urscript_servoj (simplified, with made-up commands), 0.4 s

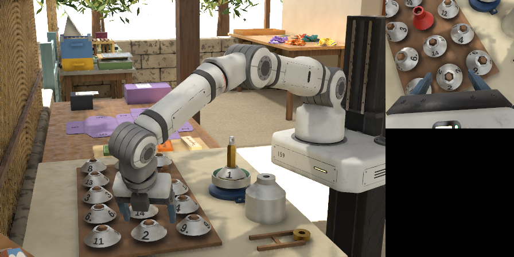R joints -16 70 42 -16 93 -31, 705 124 54, -32 -38 -87, -77 64 1, 89. Torso joints 509. Camera 1128 961 511, -52 -81 -27, -84 54 -1
servoj([-0.2816, 1.2197, 0.7334, -0.2760, 1.6292, -0.5485])
rq_move(49)
set_torso([0.509])

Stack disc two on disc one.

servoj([-0.2753, 1.2775, 0.6993, -0.2709, 1.6094, -0.5322])
